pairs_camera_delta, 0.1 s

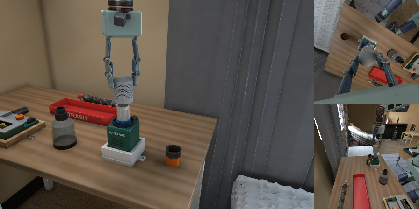R -98 -73 657, -3 92 40, -93 12 -35, 56. Base. Camera 448, 3 -92 -39

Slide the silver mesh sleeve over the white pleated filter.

position x=-1 y=+5 z=+0 rotation rx=-0.2 ry=-0.1 rz=+0.2 grip=-5 | base forward=+0 left=+0 turn_left=+0.0
